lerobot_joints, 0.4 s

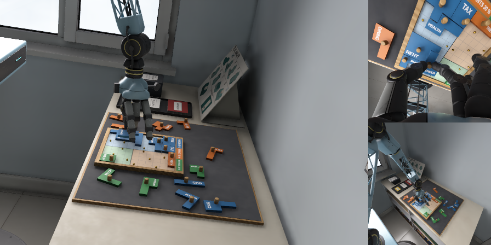R joints -40 40 -24 126 36 20 52, 549 159 88, 3 -5 -100, 43 -90 6, 8, tips 0 -17 176, 30 106 170, 0 15 179, -30 106 171. Torso joints 579. Base. Camera 622 -1199 706, 8 92 -39, 99 -2 15
{"j1.pos": -40.2, "j2.pos": 39.5, "j3.pos": -23.8, "j4.pos": 126.0, "j5.pos": 35.6, "j6.pos": 19.9, "j7.pos": 51.9, "grip.pos": 5, "thumb_x.pos": 0.0, "thumb_y.pos": -17.0, "thumb_z.pos": 176.2, "index_x.pos": 30.3, "index_y.pos": 105.6, "index_z.pos": 170.4, "middle_x.pos": 0.0, "middle_y.pos": 14.6, "middle_z.pos": 178.7, "ring_x.pos": -30.3, "ring_y.pos": 106.4, "ring_z.pos": 170.7, "t1.pos": 578.6, "forward.pos": 0.0, "left.pos": 0.0, "turn_left.pos": 0.0}

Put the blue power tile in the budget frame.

{"j1.pos": -39.2, "j2.pos": 40.3, "j3.pos": -22.9, "j4.pos": 127.3, "j5.pos": 37.8, "j6.pos": 18.4, "j7.pos": 53.1, "grip.pos": 0, "thumb_x.pos": 0.0, "thumb_y.pos": -12.0, "thumb_z.pos": 174.6, "index_x.pos": 30.3, "index_y.pos": 105.3, "index_z.pos": 170.6, "middle_x.pos": 0.0, "middle_y.pos": 6.5, "middle_z.pos": 176.0, "ring_x.pos": -30.3, "ring_y.pos": 106.3, "ring_z.pos": 170.8, "t1.pos": 578.6, "forward.pos": 0.0, "left.pos": 0.0, "turn_left.pos": 0.0}
